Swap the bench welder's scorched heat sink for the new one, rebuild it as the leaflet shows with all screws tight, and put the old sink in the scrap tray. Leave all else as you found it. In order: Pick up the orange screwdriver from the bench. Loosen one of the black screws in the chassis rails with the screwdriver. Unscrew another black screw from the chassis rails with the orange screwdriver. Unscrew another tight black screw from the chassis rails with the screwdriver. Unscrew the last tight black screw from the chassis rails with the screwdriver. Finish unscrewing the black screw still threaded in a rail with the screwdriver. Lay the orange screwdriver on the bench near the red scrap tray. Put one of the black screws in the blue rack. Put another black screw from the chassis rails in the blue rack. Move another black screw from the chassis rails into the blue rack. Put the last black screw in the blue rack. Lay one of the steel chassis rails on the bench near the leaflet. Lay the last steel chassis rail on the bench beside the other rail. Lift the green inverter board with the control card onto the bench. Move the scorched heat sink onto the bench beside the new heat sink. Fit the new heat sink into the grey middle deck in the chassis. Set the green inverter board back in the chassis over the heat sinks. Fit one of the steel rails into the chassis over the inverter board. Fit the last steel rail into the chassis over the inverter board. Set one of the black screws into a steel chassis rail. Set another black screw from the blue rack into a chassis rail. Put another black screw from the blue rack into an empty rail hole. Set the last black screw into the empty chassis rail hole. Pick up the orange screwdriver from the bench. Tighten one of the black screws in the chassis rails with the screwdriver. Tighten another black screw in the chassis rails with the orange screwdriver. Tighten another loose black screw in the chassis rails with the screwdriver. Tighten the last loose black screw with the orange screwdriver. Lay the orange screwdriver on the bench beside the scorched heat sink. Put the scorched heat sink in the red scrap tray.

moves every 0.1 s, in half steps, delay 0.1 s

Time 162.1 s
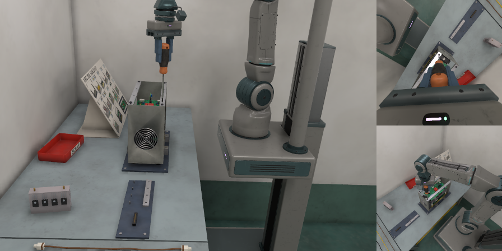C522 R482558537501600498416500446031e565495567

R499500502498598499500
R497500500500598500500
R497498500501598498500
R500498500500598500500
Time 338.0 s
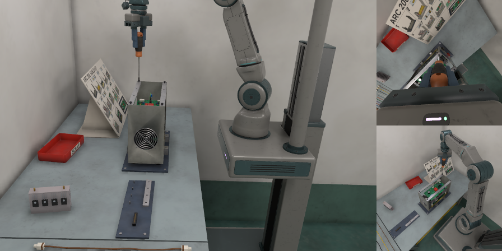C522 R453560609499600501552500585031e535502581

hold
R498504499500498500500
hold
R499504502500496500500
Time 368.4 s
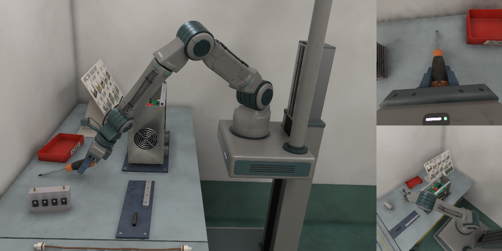C522 R415651512439580498496499600032e507537518

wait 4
R504506501500500500509
R509510501
R510514503
R509512504
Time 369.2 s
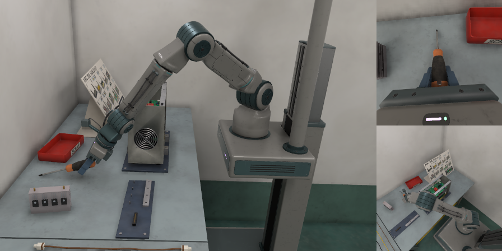C522 R416653512439579498495499600032e508538516

R509514504
R509514501
R509512501
R509510501
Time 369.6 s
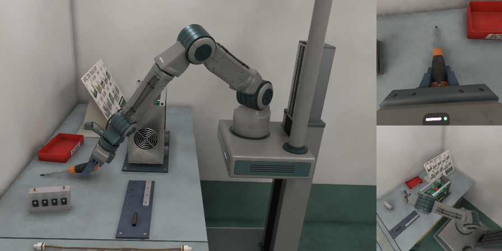C522 R418656513439579498496499600032e508540514

R507506500
hold
R502500501
hold
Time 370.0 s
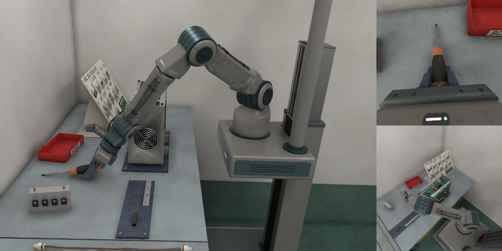C522 R419657513439580498496499600032e509541513

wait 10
R500500500500500500514
hold
R500500500500500500497
R500500500500500500497
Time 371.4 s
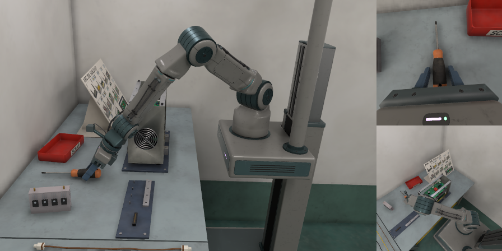C522 R419657513439580498496499600043e509541513

hold
R500500500500500500497
hold
hold
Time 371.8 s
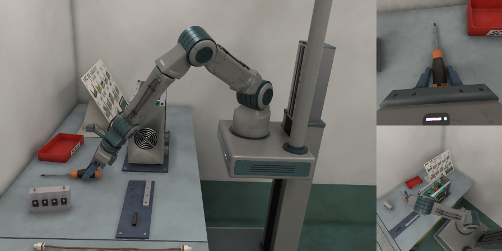C522 R419657513439580498496499600040e509541513

R500500500500500500497
hold
R499500502500500500497
hold
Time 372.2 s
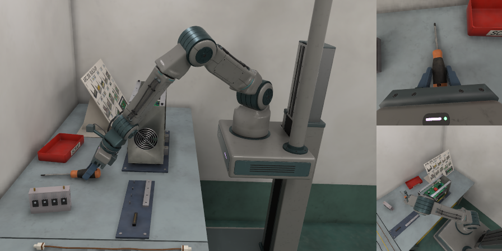C522 R419657513439580498496499600034e509541513

R502500501500500500497
hold
hold
hold
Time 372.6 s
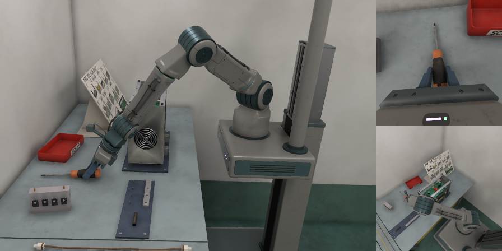C522 R419657513439579498496499600033e509541513

R500500500500500500506
hold
hold
hold
R500498500498500499506
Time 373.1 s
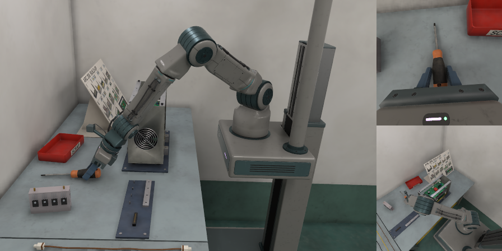C522 R420657513439580498495499600046e509541513

hold
R499500502
hold
hold
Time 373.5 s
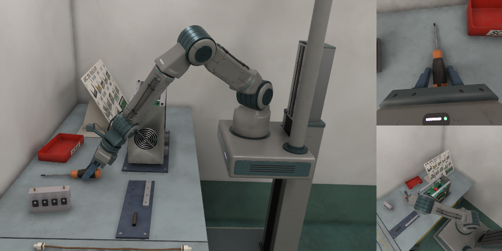C522 R419657513440580497495500600045e508540514

hold
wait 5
R500482500
R501464498
R503454500
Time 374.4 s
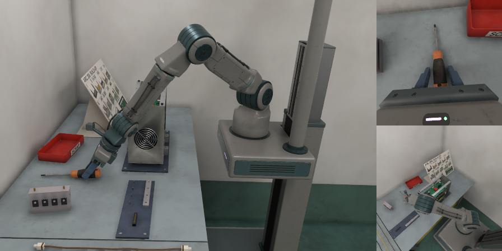C522 R419653513440580497496500600045e509537516

R504454501
R506456499
R508456496501500498503
R514448495500500493500
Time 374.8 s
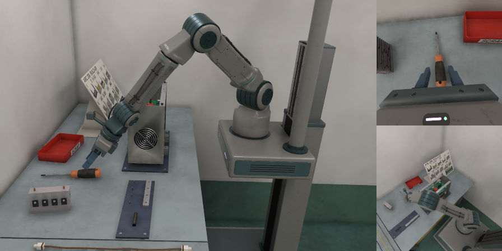C522 R421643512440580497495500600048e512530521

R518440496501502486497e495446588
R518434499501500481500
R518434499501500481497
R521436495500500480497
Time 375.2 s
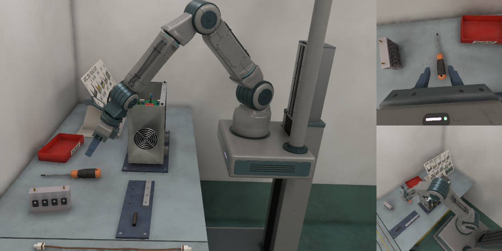C522 R425630512450587499496499600044e512519540

R524436495500500480497
R521438495500500480497
R521440495501500481497
R520440497501500481497
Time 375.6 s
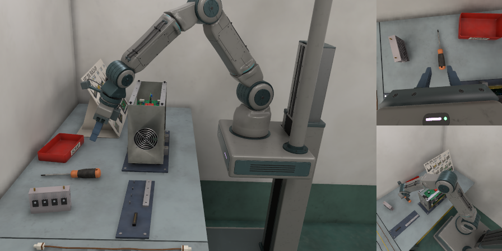C522 R430616511463593499496499600038e514514549

R520438497499500482497
R524438498499500482497
R527440500501500481497
R529450514502500484497
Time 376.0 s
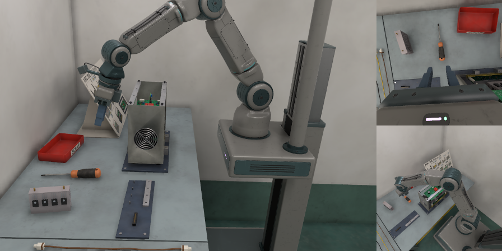C522 R435602510476597499496500600032e517512553

R529462528501500486497
R528468536499500487497
R526468532501500488497
R530468530501500488497
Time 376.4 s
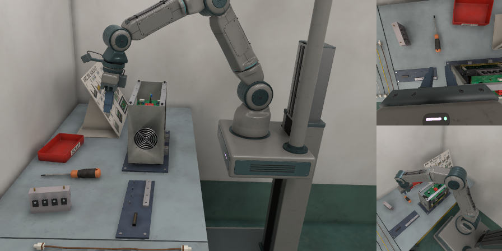C522 R442594517486599500496500600024e521508557

R534468532501500488497
R532466534501500488500
R529468531501500488500
R522484531500500493500
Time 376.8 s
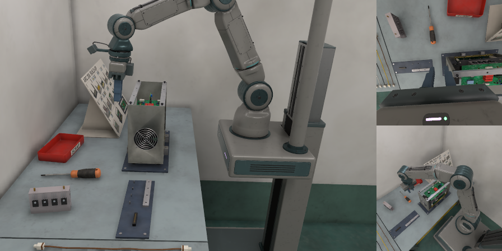C522 R448587524493600500496500600023e527505560

R514498528499500494500
R516506526
R517506525501500498503
R517506525501500498500
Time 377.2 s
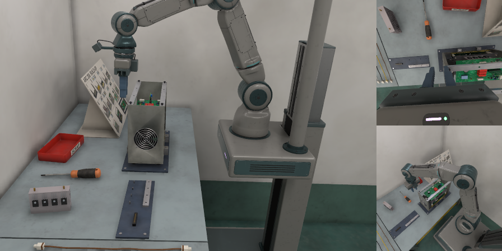C522 R452588529496600500496500600026e530503563

R513506527500500497497
R512506528500500497500
R514504525
R511508515501500498500
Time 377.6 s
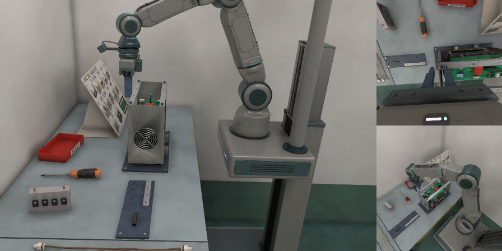C522 R455589535497600500496500600023e533502564

R505514506
R500516500
R501514498500500500503
hold
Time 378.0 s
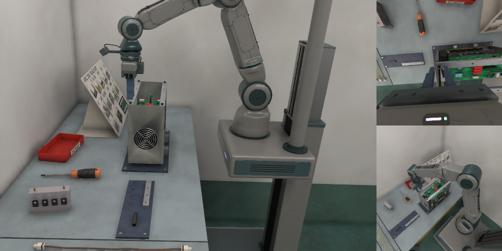C522 R455592536498600500496500600026e532502564

R500502500500500500497
hold
hold
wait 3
R500500500500500500503
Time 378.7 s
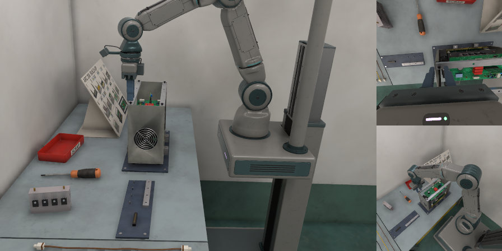C522 R455592536498600500496500600023e532502564

hold
R500500500500500500497
hold
R500502500
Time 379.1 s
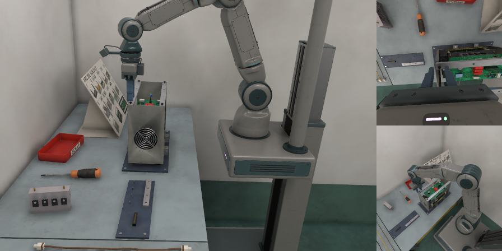C522 R455592536498600500496500600023e532502564

R500506500
R500510500
R500510500
R500510500500500500503
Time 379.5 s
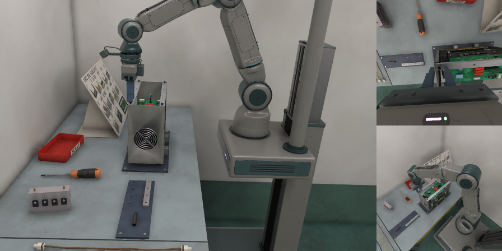C522 R455594536498600500496500600023e531503564

R500512500
R500510500500500500497
hold
hold
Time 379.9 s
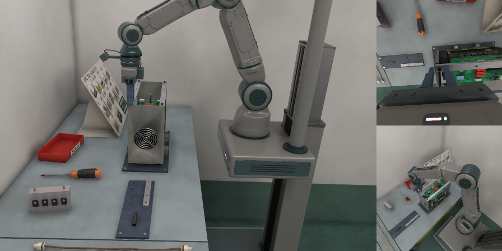C522 R455596535498600500495500600023e531503564

hold
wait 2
R500500500500500500497
hold
R500500500500500500497
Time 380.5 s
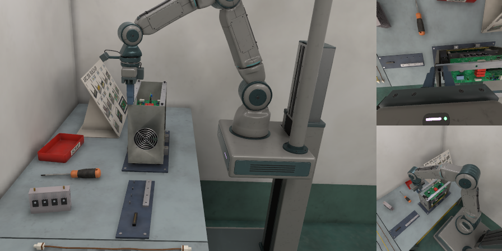C522 R455596535498600500495500600020e531503564

hold
R500500500500500500497
hold
R500500500500500500497
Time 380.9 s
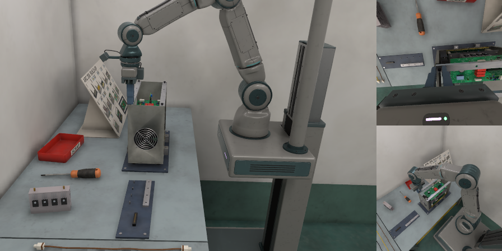C522 R455596535498600500495500600014e531503564

hold
R500500500500500500497
hold
hold
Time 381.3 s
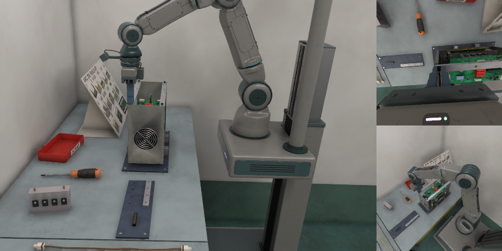C522 R455596536498600500496499600009e531503564

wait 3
R500498500
R500496500
R500496500
R502496501
hold
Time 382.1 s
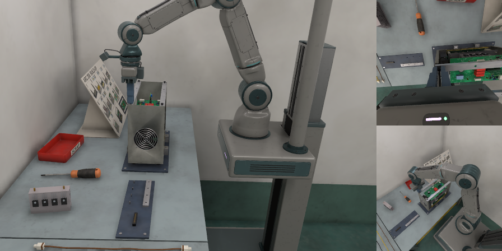C522 R455595536498600500495500600009e531503564

hold
hold
R500496500
R500492500
R498490499
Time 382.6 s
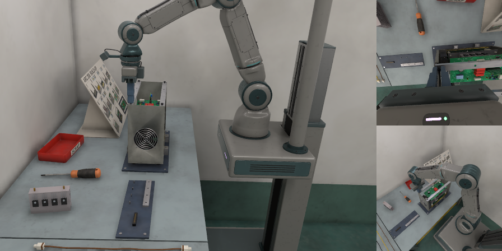C522 R455595536498600500495500600009e531503564

R498492499
R500492500
R500490500
R499490502
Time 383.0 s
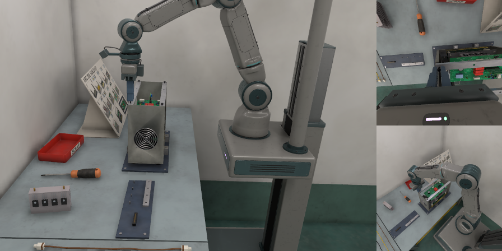C522 R455593535498600500495500600009e532503564

R499492502
R499494502
hold
hold
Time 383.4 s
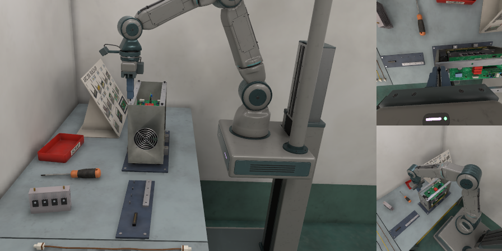C522 R455591536498600500496500600009e532502564

hold
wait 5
R511494471
R524490443
R531486431
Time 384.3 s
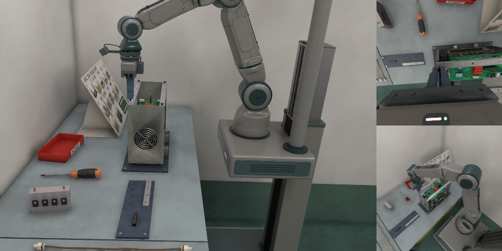C522 R456590532498600500495500600009e533502563

R531490434
R534508440
R539530450
R542540456
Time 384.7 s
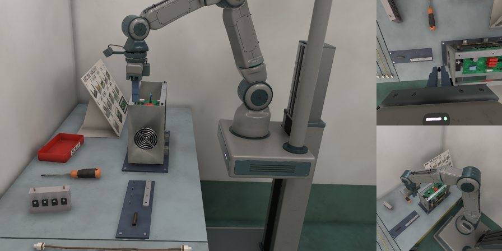C522 R464591518498600501495499600009e535502559

R541540461
R541538461
R537540460
R522550474
